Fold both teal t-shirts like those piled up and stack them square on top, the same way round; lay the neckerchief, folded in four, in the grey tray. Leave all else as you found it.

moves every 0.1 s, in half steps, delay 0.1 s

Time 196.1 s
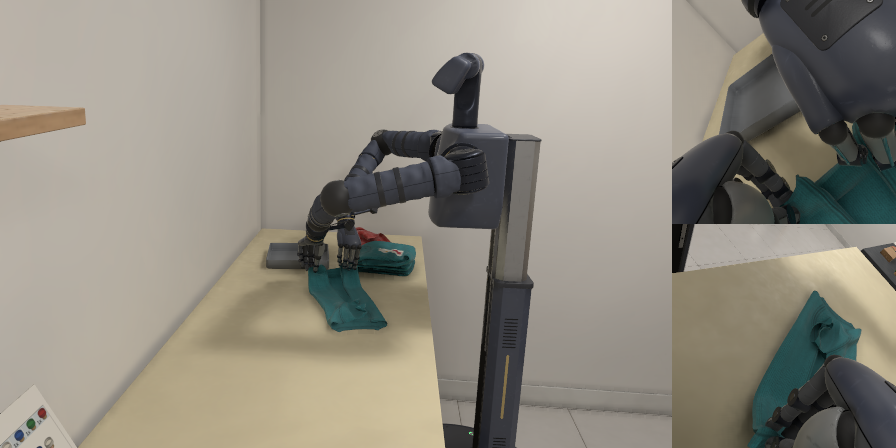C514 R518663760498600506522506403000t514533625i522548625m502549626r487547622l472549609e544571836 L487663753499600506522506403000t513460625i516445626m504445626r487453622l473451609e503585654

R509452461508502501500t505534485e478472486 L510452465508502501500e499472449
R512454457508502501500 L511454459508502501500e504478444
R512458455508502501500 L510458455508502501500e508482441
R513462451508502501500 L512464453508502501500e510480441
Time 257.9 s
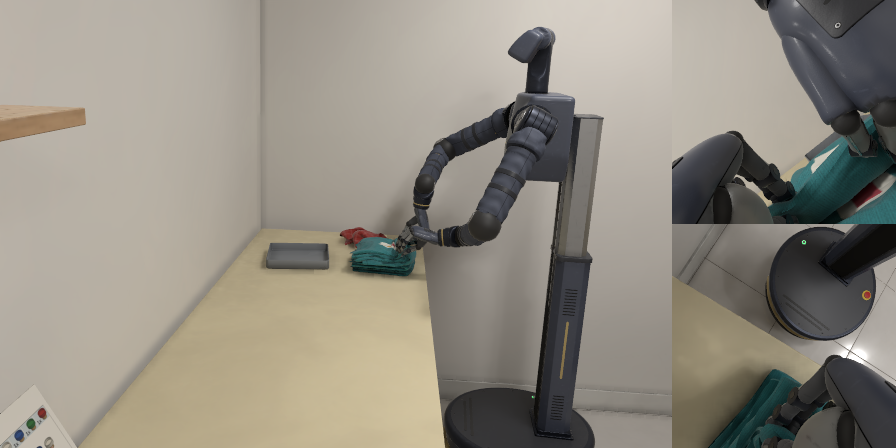C514 R568657821432572515571569485004t516531625i522550626m504551624r488547622l473549609e609583884 L561657788432572514570569485004t510466624i521449626m505445628r488453622l473451609e610612701

R502498500 L502500500t508468487
Rt502527490i498488495m500499498r500502499l499504500 L502498500t507476491i499511495m499509494r499495501l499496501
R502498500t500509496i499504499m500509500r499512500l498513501 Lt506493497i500496499m498495498r499490500l498490501
R502498500t499496499i499515500m500513500r499520500l499518500 L502498498t505507500i499486500m499488498r499480501l500480500
R502496500t499491500i500516499m500512500r500518501l500517500 L502498500t505511501i499485499m500486499r500484500
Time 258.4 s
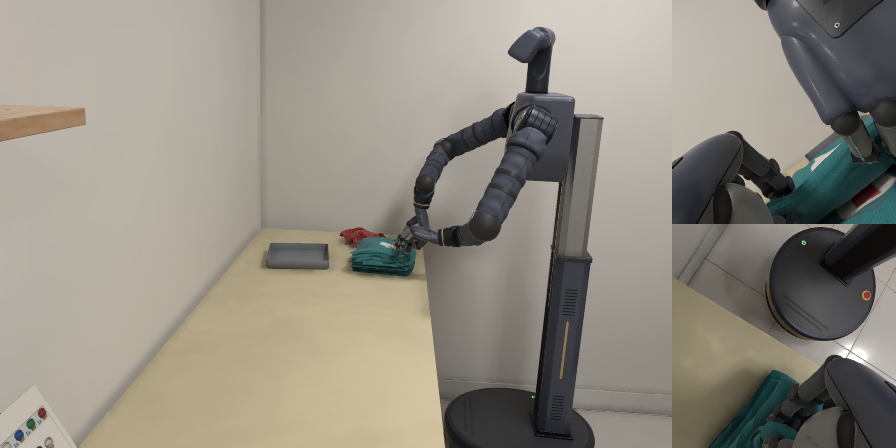C514 R568657821432572515571569485008t516533624i521555626m504557625r487555622l471557610e609582884 L561657789432572514570569485007t511465623i522444626m504441627r487447622l471444610e610612701

Rt499490501i500515499m500513501r501512499l501509499 L502496500t504512501i499486498m500490498r501492499
R502498498i500507500m500507501r501504499l501505499 L502496500t502507500i500493499m500496499r501495499l500495499
R504498499t500499500i500501500m500502501 L504498499t500501500i500499500m500501499
R515498497m500499500 L514498498
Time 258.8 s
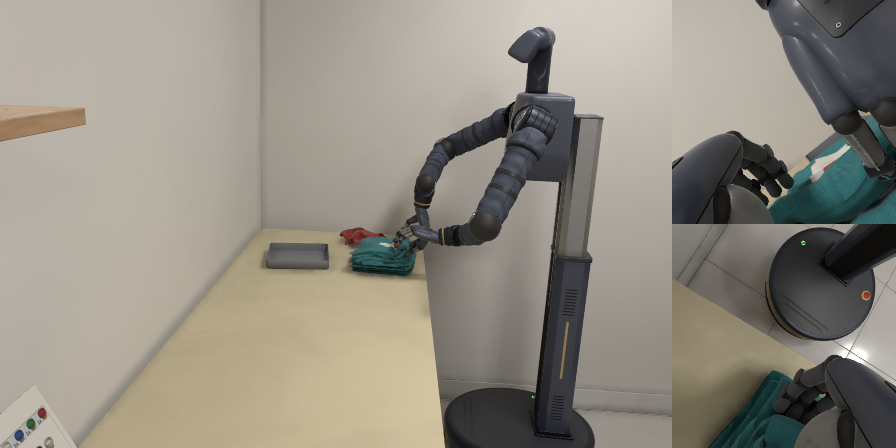C514 R569656821432572515571569485032t515524625i521570625m504570625r488570621l473571609e609582884 L561656788432572514570569485032t516477624i521429625m504430625r488433621l472430609e610612701

R525496494 L525496496m500501500
R534494494 L534494494
R536494494 L536494492
R532492493 L532492493e507500495
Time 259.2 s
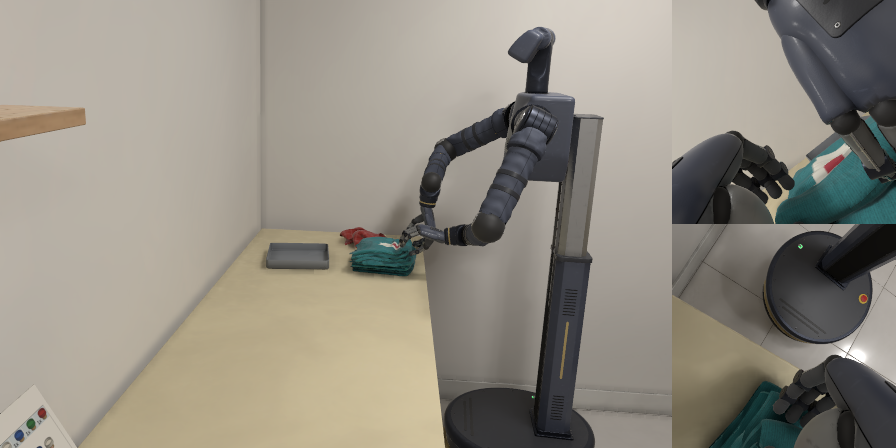C514 R574655820432572515571569485030t515524624i521569625m504569625r488570621l473571609e610583885 L567655787432572515570569485030t515476624i521431625m504431625r488431621l472429609e612613700

R525490494 L525490496
R519486497498500498500 L516486499501500496500
R514482500499500494500 L514484498499500492500
R510478500498500489500 L511478498498500489500
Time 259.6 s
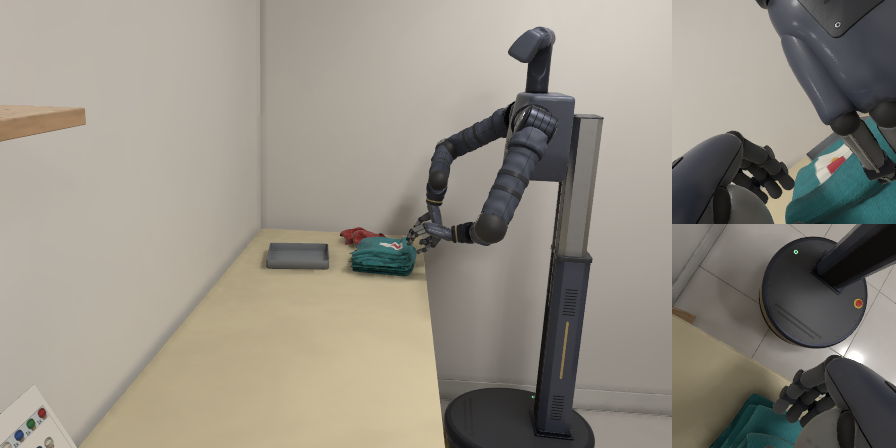C514 R580653819433573514571568485030t515524624i521569625m504569625r488570621l473571609e611583886 L572653787434573515572568485030t515476624i521431625m504431625r488431621l472429609e614613698

R507476497497500485500 L509476497496500487500
R504474499497500483500e487480502 L504474499497500485500
R502474498497500483500 L502474500497500483500
R500476500497500485500 L500476500497500483500
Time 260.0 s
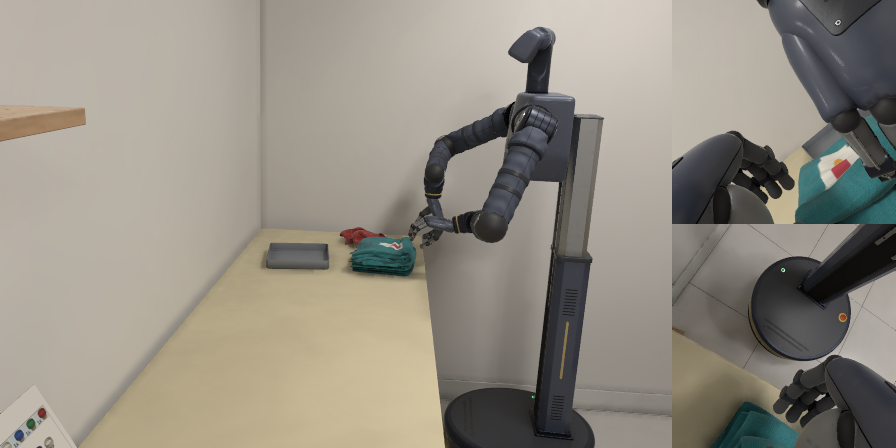C514 R581648819442580512578560483030t515524624i521569625m504569625r488570621l473571609e610580887 L574648786441580513578560483030t515476624i521431625m504431625r488431621l472429609e613612696

R500480500498500487500 L500478500496500487500
R500488500499500492500 L502488500497500493500
L500496500
hold
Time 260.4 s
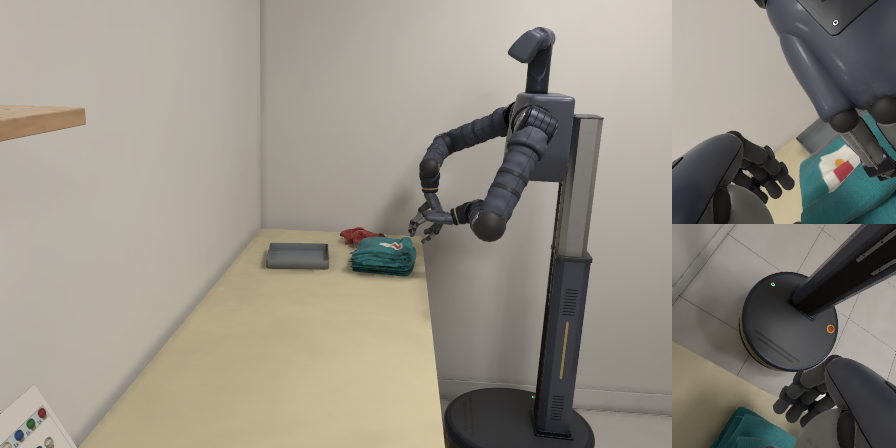C514 R582644819448585511583553482030t515524624i521569625m504569625r488570621l473571609e609578887 L575645786448585511583553482030t515476624i521431625m504431625r488431621l472429609e612611696

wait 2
B500500504
B500500512
B500500521
B500500530
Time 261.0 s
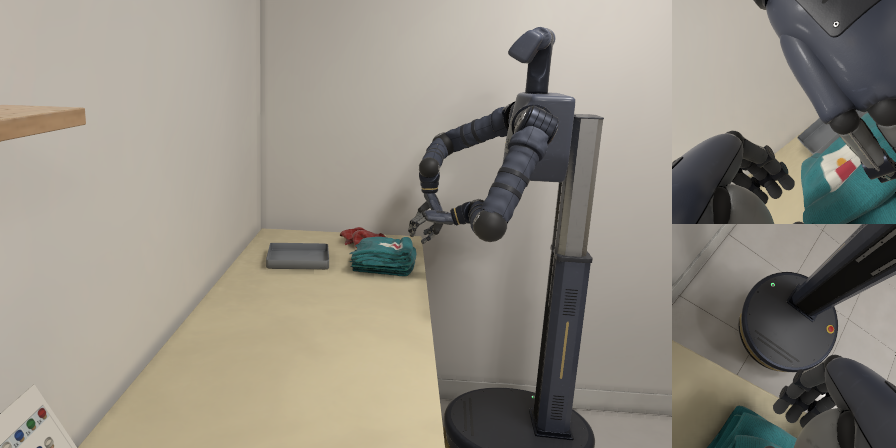C514 R581645818448585510583553484030t515524624i521569625m504569625r488570621l473571609e607578886 L574645785448585510583553483030t515476624i521431625m504431625r488431621l472429609e613611695

B500500537
L500500498 B500500545
R500500498 B500500551
B500500558
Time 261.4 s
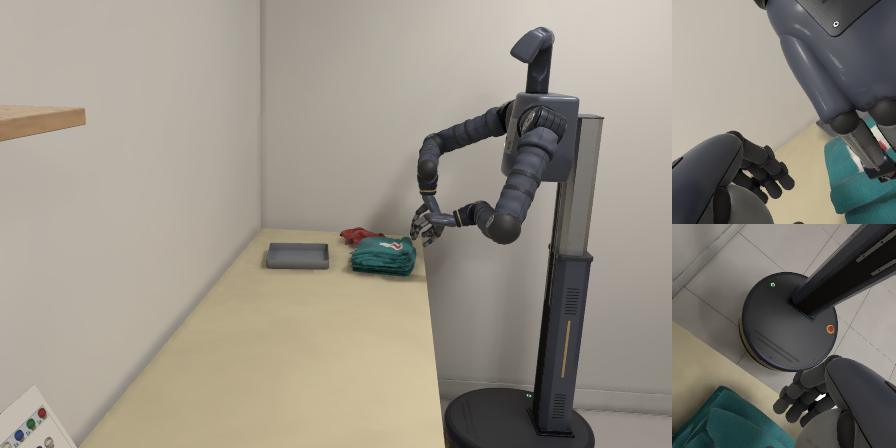C514 R578645807447585505584553493030t515524624i521569625m504569625r488570621l473571609e596578878 L575645774447585504584553492030t515476624i521431625m504431625r488431621l472429609e622611689

B500500564
L500500498 B500500569
B500500573
B500500576
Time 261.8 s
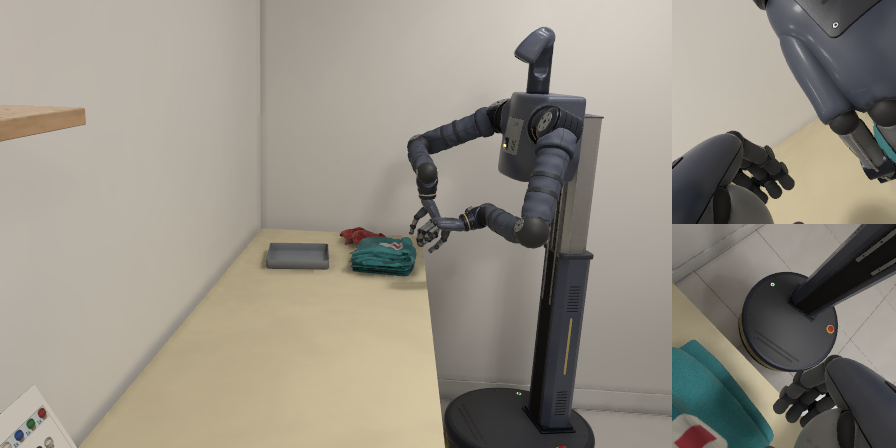C514 R574645788447585495584553509030t515524624i521569625m504569625r488570621l473571609e579578861 L578645755447585494584553508030t515476624i521431625m504431625r488431621l472429609e641611680

B500500579
L502500500500498500500 B500500581
R500500498 B500500583
B500500583
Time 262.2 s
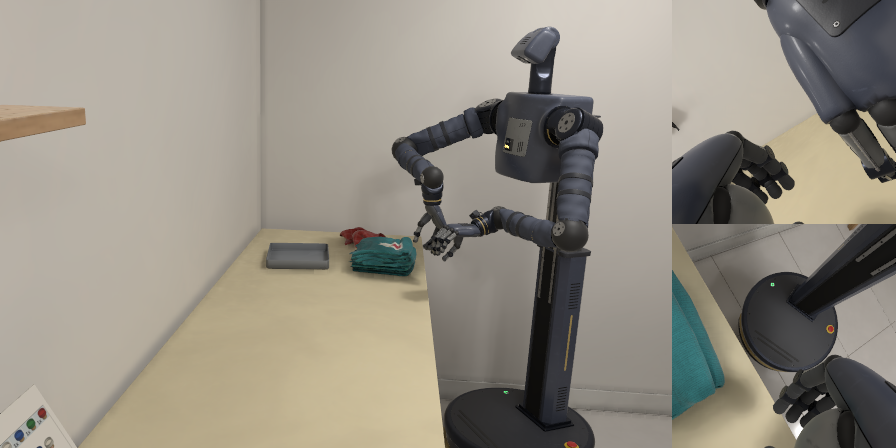C514 R575645764450585482580553529030t515524624i521569625m504569625r488570621l473571609e563578836 L587645733450585482580553529030t515476624i521431625m504431625r488431621l472429609e666611675

B500500581
B500500579
B500500577
B500500574
